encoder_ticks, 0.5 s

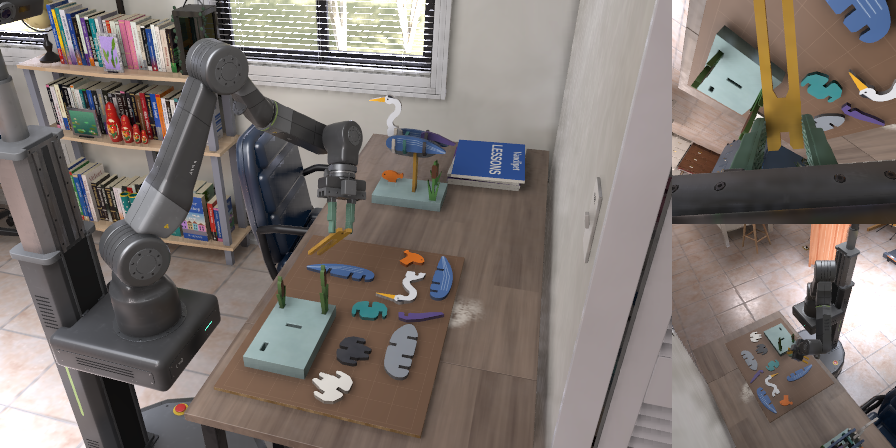R joints -57 42 82 -25 83 110, 429 294 187, 13 -58 -81, 71 62 -32, 35. Torso joints 417. Base. Camera 835 -877 952, -29 81 -52, 95 32 -3
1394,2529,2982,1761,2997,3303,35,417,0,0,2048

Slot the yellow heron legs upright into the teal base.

1409,2494,3117,1672,3056,3525,0,417,0,0,2048
